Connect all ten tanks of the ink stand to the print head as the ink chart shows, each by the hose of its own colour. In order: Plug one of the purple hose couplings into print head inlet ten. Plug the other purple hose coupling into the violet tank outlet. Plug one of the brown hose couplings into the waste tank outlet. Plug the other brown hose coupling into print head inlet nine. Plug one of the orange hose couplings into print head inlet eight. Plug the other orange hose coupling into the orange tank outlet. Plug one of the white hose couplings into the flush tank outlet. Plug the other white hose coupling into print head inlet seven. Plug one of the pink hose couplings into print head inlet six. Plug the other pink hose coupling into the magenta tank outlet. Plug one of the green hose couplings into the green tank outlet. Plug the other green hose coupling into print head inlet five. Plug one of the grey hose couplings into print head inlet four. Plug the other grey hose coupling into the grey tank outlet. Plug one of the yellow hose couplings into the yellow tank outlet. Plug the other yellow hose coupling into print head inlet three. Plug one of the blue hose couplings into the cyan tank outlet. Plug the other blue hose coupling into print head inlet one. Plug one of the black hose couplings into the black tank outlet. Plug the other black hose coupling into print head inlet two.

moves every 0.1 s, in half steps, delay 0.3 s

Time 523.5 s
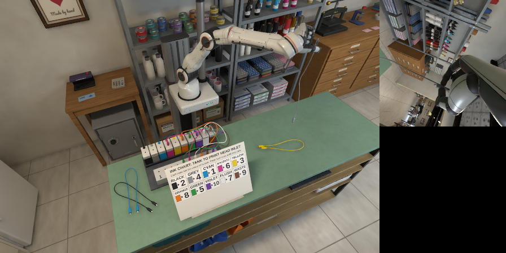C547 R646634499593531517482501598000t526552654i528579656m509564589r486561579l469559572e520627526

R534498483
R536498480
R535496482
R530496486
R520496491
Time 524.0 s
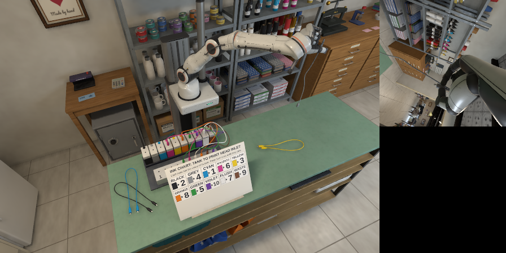C547 R653634496593532518481501598000t526552654i528579656m509564589r486561579l469559572e527634521

R509494496t505522488i503479486
hold
R497496501
hold
hold
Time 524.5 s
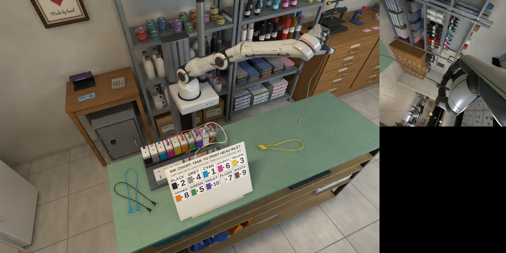C547 R660634493593532518481501598000t526552654i527579656m509564589r486561579l469559572e537649513

hold
hold
hold
B500498500
B500492500
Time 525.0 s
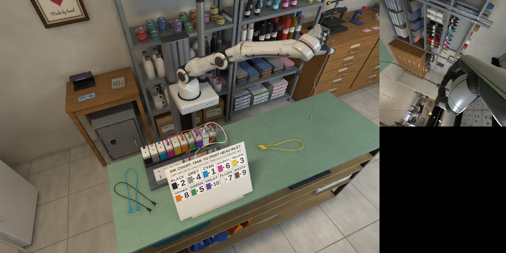C547 R660634493593531517481501598000t526552654i526579656m509564589r486561579l469559572e537648513

B500482500
B500470500
B499460500
B499451499
B499445499
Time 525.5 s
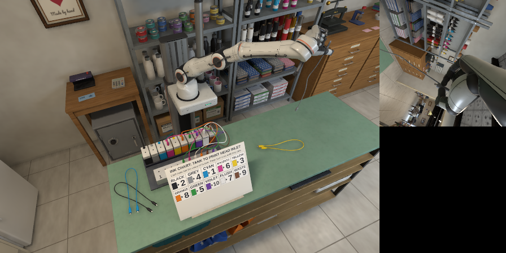C547 R656634491593531517482501598000t526552654i526579656m509564589r486561579l469559572e533648512

B500439500
B499435500
B499432499
B499433499
B500435500
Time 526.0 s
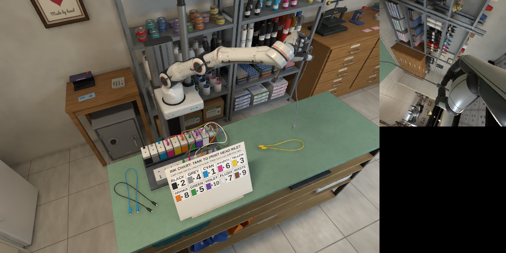C547 R628634481593531517482501598000t526552654i526579656m509564589r486561579l469559572e508648503

B499439500
B499445499
B499451499
B500460500
B500470500
